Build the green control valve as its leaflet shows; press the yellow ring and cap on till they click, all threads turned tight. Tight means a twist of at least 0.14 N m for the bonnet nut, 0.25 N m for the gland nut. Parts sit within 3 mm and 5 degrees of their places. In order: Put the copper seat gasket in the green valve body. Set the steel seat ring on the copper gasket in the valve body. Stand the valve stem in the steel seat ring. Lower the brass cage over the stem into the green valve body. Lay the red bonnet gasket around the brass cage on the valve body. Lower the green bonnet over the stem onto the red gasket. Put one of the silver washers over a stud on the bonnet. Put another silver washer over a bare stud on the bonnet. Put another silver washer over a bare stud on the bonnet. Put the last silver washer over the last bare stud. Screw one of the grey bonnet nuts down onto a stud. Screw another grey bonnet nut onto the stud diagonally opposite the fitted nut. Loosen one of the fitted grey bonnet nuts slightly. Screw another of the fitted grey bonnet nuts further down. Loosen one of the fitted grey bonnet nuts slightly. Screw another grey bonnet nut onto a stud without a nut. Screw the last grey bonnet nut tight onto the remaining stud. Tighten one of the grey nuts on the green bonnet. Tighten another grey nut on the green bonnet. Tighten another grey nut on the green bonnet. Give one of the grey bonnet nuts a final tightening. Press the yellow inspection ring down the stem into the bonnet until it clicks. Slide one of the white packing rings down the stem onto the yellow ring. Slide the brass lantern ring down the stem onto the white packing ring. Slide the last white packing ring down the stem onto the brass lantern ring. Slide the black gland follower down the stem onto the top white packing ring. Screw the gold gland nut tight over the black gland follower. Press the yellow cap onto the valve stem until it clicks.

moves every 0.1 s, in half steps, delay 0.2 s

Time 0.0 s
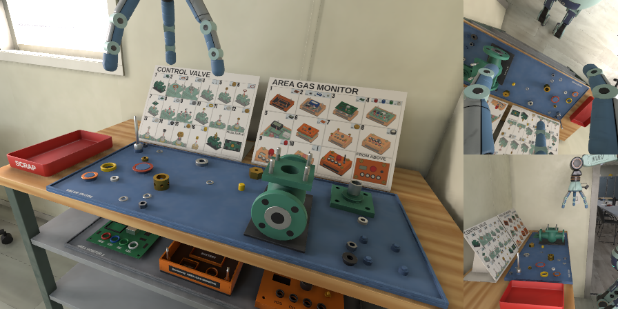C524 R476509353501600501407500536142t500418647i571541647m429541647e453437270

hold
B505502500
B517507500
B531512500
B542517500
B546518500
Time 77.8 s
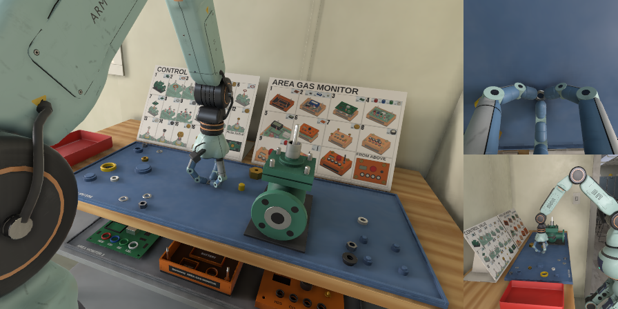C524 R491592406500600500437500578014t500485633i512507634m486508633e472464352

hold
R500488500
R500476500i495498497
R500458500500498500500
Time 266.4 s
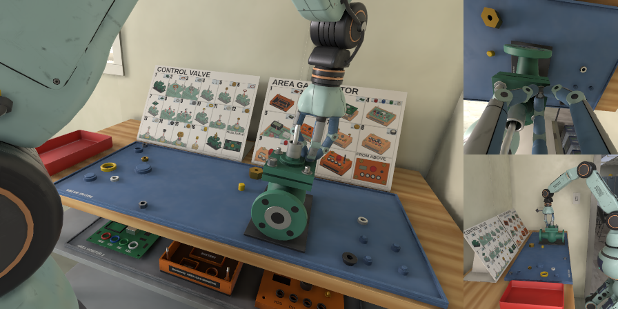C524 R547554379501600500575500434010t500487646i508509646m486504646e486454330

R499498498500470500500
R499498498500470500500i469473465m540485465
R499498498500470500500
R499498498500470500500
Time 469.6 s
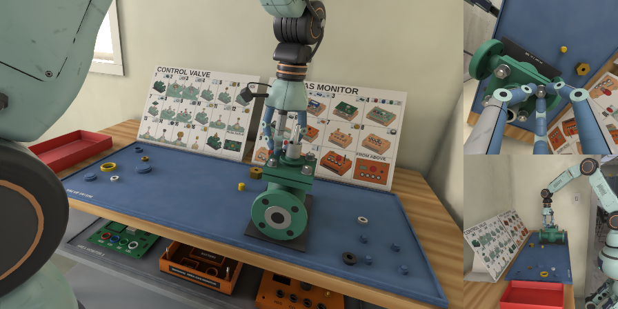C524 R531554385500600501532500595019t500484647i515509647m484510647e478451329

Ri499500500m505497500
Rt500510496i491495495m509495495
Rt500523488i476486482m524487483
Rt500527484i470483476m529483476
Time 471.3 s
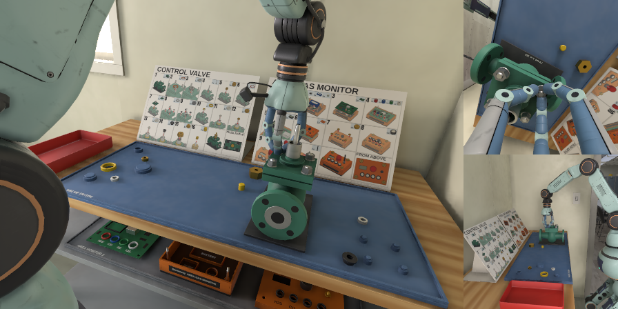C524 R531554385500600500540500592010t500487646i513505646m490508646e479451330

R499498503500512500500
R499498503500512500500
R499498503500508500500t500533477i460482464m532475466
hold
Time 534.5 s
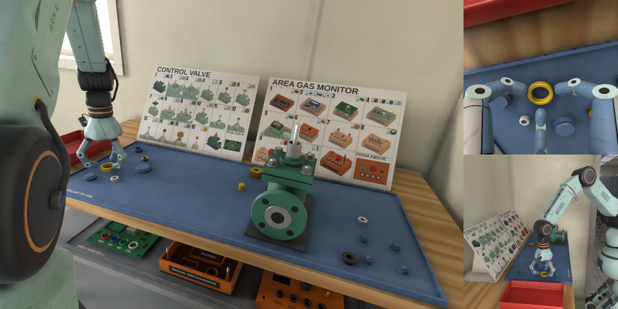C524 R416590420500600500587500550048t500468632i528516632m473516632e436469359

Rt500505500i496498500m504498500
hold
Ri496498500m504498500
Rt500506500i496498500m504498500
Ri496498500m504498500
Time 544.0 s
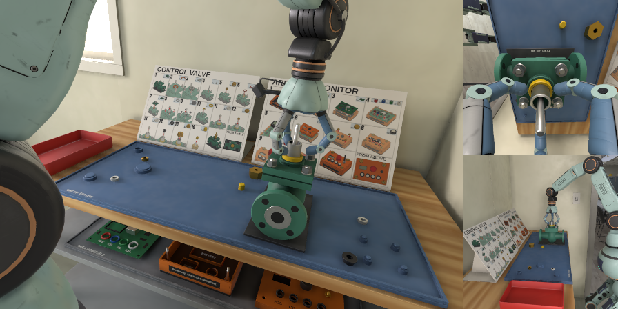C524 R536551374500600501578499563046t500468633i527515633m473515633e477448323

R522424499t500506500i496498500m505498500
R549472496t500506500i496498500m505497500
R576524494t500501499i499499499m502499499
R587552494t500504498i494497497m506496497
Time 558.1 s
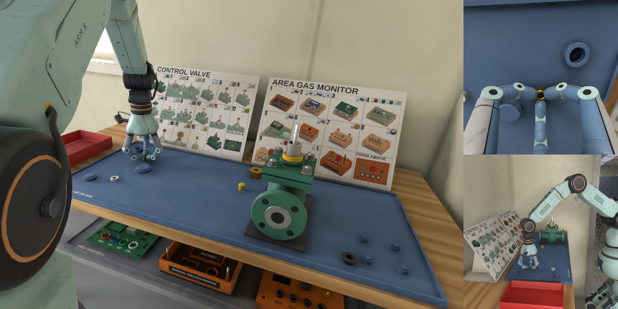C524 R438591436500600500578500563014t500484632i513507633m487507633e446476367

hold
hold
R500488500
R502476499
R510462493
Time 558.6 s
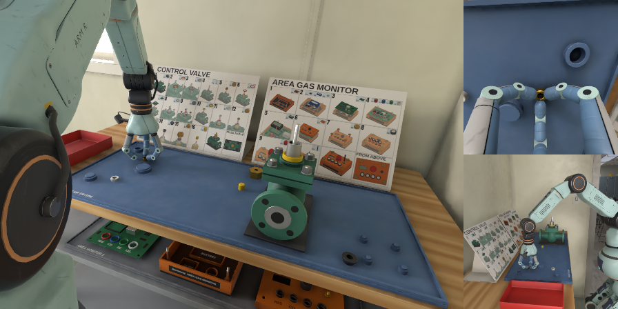C524 R438591436500600500578500563014t500484632i513507633m487507633e446476367

R522452486
R546448471
R568448456
R579448452
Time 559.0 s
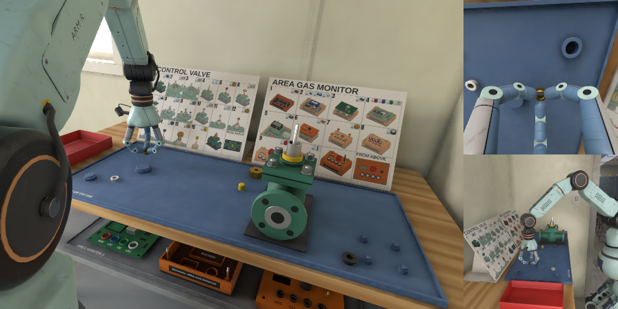C524 R440583434500600500578500563014t500484632i513507633m487507633e448471363

R582450448
R582452448
R582452448
R583454450
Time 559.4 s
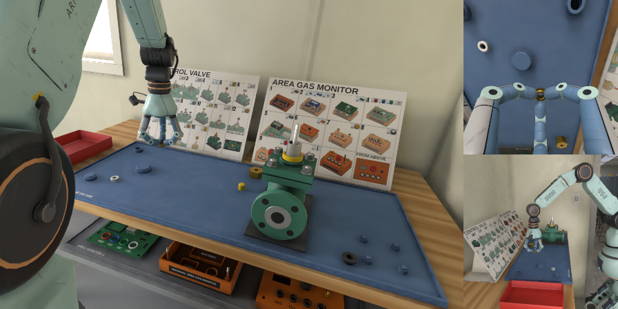C524 R454573425500600501578500563014t500484632i513507633m487507633e455460352

R583456450
R584454447
R584454447
R582454448
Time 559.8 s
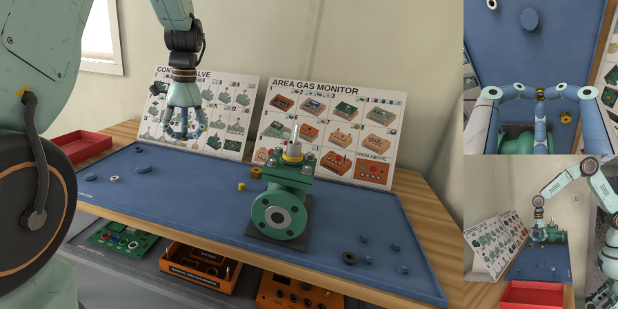C524 R475561413500600501578500563014t500484632i513507633m487507633e461452340

R581456451
R583456450500500500500
R585454449
R584454447
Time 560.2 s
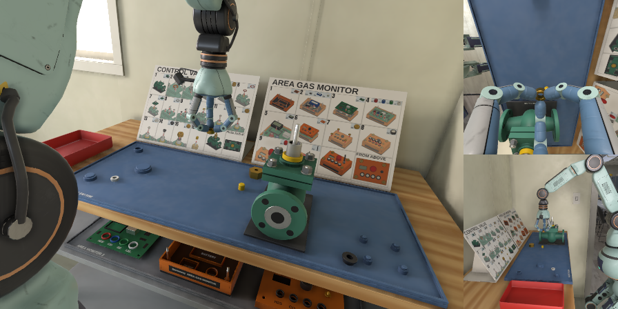C524 R493551401500600500578500563014t500484632i513507633m487507633e465447330

R584454447
R585456449
R585456449
R583454450
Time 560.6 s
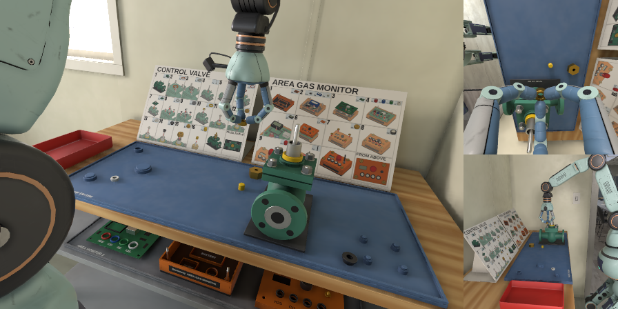C524 R511541389499600501578500563014t500484632i513507633m487507633e467445322

R577456452
R565466460
R549476472
R527486486
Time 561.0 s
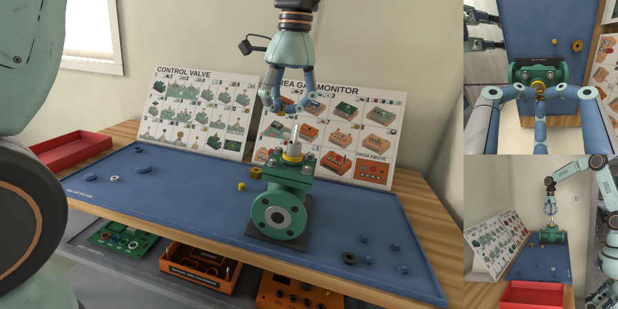C524 R529531378500600501578500563014t500484632i513507633m487507633e471444319

R507496497
hold
hold
hold
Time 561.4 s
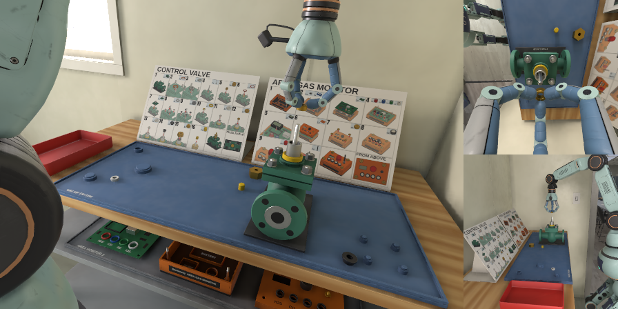C524 R536528374500600500578500563014t500484632i513507633m487507633e473445319

R500516500
R500532500
R500532500i494496496m507498496
R500524500
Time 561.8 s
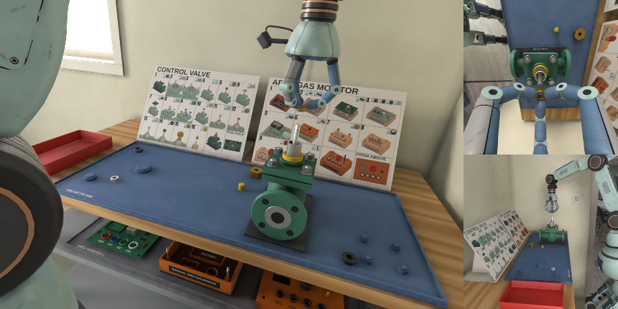C524 R536529374500600500578500563014t500484632i513507633m487507633e473445319

R500518500
R500516500
hold
R500502500
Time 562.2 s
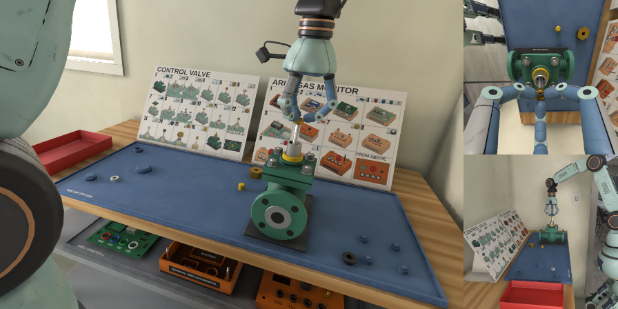C524 R536535374500600500578500563014t500484632i513507633m487507633e474445320

hold
hold
R500520500
R500540500
R500538500
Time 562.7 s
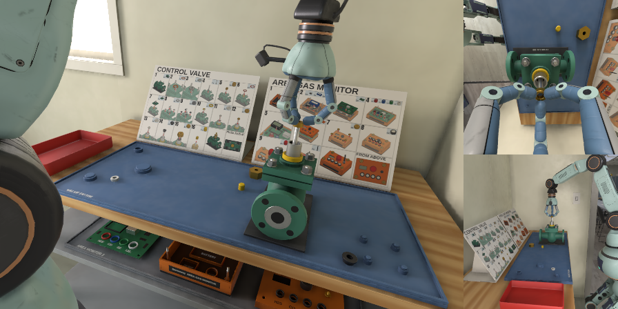C524 R536536374500600500578500563014t500484632i513507633m487507633e474446320

R500530500
R499524498
R500518500
R500510500
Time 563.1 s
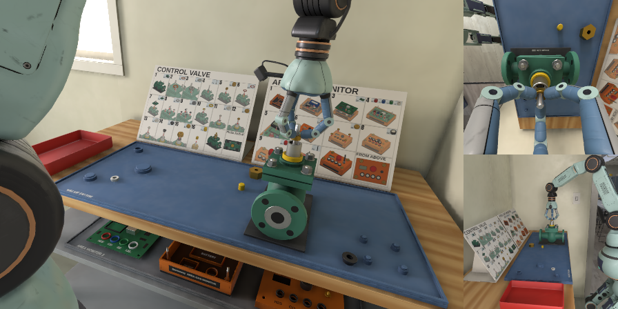C524 R536544374500600500578500563014t500484632i513507633m487507633e476447322

hold
hold
Rt500502499i495497497m505498497
Rt500501500i498499499m502499499
Rt500499500i501501500m499501500
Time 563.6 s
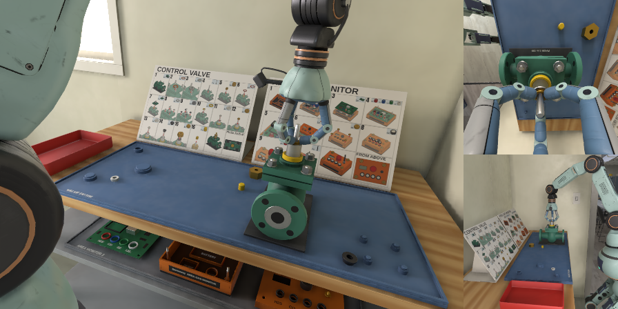C524 R536546374500600500578500563014t500484632i513507633m487507633e476447323

Rt500497500i503502500m497502500
Rt500495500i505503500m496503500
Rm496503500
Rt500498500
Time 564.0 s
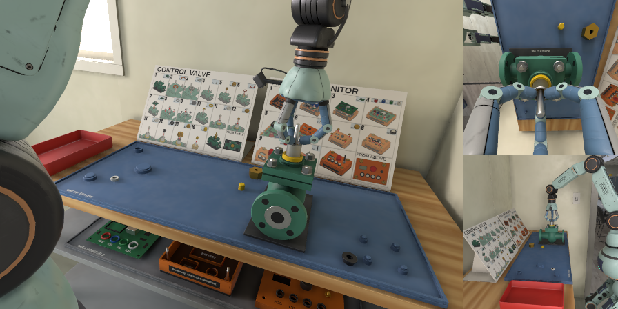C524 R536546374500600500578500563016t500483633i514508633m486508633e476447323

hold
hold
hold
R500486500
R500470500
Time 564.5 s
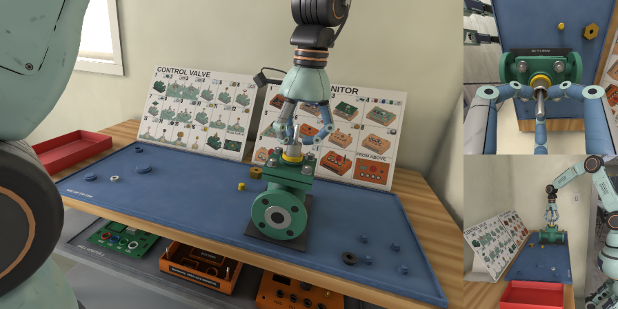C524 R536546374500600500578500563025t500479633i518510633m482510633e476447323

R500450500
R495438502t500498500i502501500m498501500
R467452508
R437474517i501501500
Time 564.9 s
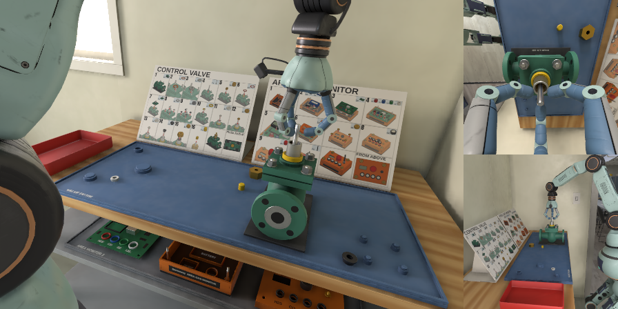C524 R536540374500600500578500563025t500479633i518510633m482511633e475446321

R418504523
R412528524
R412540524
R410544525
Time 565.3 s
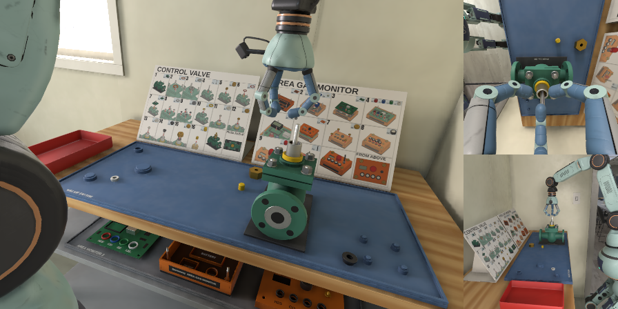C524 R524534377501600500578499563029t500477633i519511633m480512633e468443318

R410542525
R409542523
R411542522
R411542522
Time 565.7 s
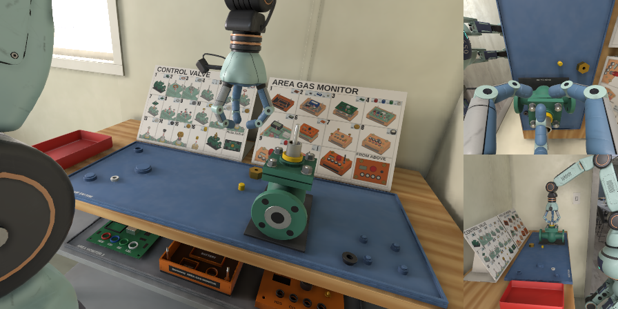C524 R504543383501600500578499563029t500477633i519511633m480512633e463442317

R412542524
R410544525
R412544524
R414542523
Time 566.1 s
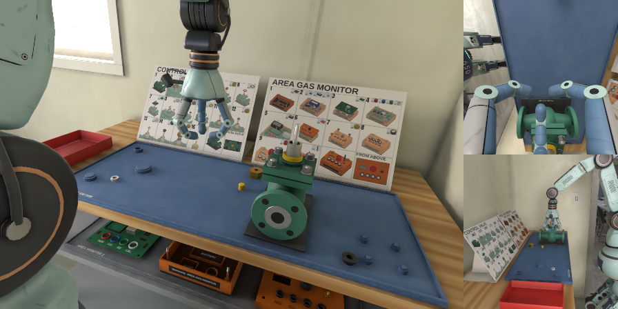C524 R485553388501600500578499563029t500477633i519511633m480512633e460442320

R412542524
R412542524
R412542524500500500500
R410544525
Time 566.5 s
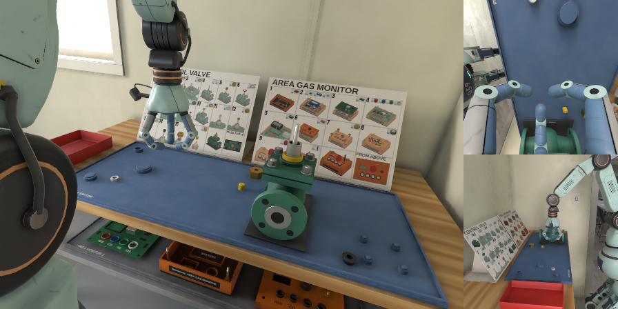C524 R465562393501600500578500563029t500477633i519511633m480512633e457445327

R413546526
R413546526
R418546523
R426544520
